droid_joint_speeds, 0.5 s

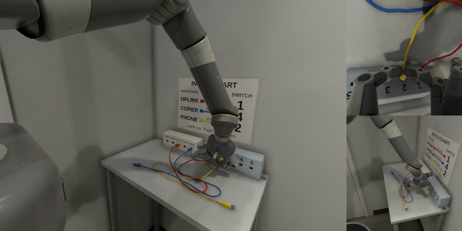R joints -8 61 -15 89 -90 -27 21, 766 18 46, 42 19 -88, -8 98 18, 2, tips 0 -16 156, 30 118 163, 0 10 158, -30 118 163. Torso joints 912. Camera 127 -241 421, 75 62 -23, 64 -77 1

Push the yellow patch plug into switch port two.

[-0.01, 0.02, -0.02, -0.05, -0.05, -0.02, 0.08, 1.00, 0.000, -0.003, 0.003, 0.000, -0.008, 0.003, 0.000, 0.003, 0.002, 0.000, -0.005, 0.003, 0.000]
